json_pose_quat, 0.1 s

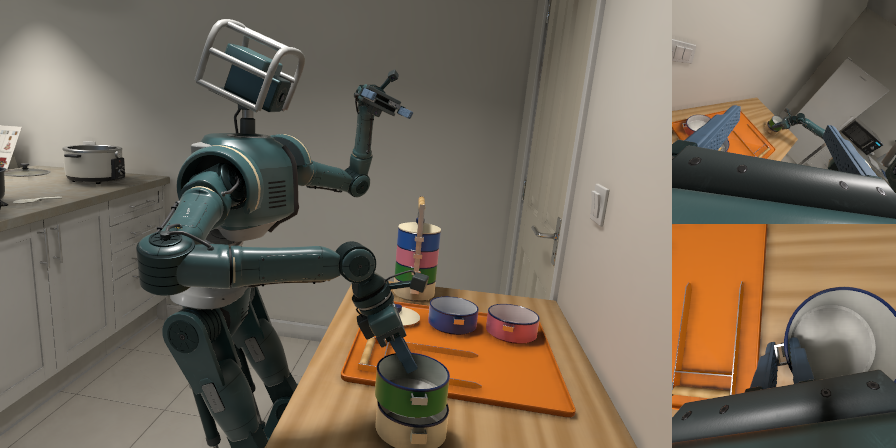R 486 -395 100, 49 12 -86, 23 -97 0, 17. L 362 207 532, 45 -89 -13, -81 -46 37, 110. Base. Camera 508 -1226 544, -19 95 -24, 98 20 5
{"right": {"position": [0.486, -0.395, 0.100], "rotation": [0.032, -0.958, -0.112, -0.260], "gripper": 0.017}, "left": {"position": [0.362, 0.207, 0.532], "rotation": [0.446, 0.701, -0.266, 0.488], "gripper": 0.110}, "base": [0.000, 0.000, 0.000]}

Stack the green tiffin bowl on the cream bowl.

{"right": {"position": [0.492, -0.393, 0.093], "rotation": [0.029, -0.958, -0.112, -0.263], "gripper": 0.000}}
